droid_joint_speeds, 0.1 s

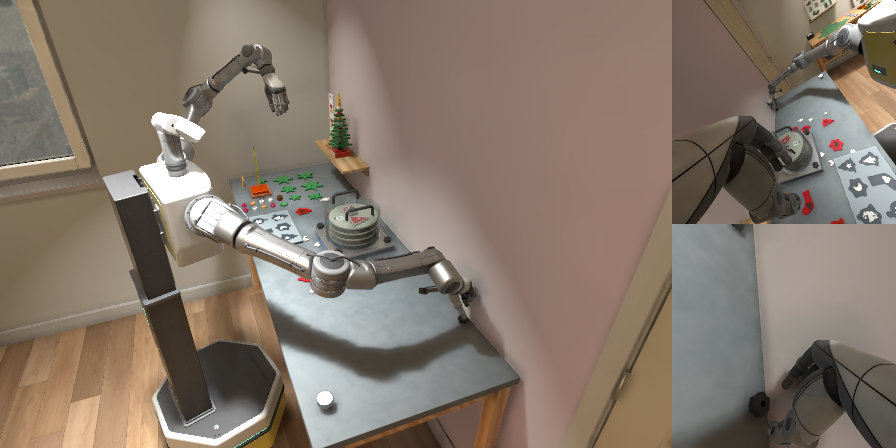R joints 41 72 -41 57 99 -43 -59, 689 -717 860, 20 -32 -93, 84 55 0, 29, tips 13 20 134, 16 82 136, 6 47 80, -11 43 71. L joints 99 76 -53 87 136 -95 -36, 566 275 1320, 1 0 -100, -4 100 0, 38, tips 14 -24 134, 25 -78 136, 7 -78 136, -11 -78 131. Torso joints 695. Base. Camera -228 -1359 1845, 47 71 -52, 82 -57 -3

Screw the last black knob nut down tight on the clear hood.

[0.01, -0.14, 0.08, -0.23, 0.09, -0.07, -0.30, 0.73, 0.000, 0.000, 0.000, 0.000, 0.000, 0.000, 0.000, 0.000, 0.000, 0.000, 0.000, 0.000, 0.00, 0.00, 0.00, 0.00, 0.00, 0.00, 0.00, 0.63, 0.000, 0.000, 0.000, 0.000, 0.000, 0.000, 0.000, 0.000, 0.000, 0.000, 0.000, 0.000, 0.000, 0.000, 0.000, 0.00]
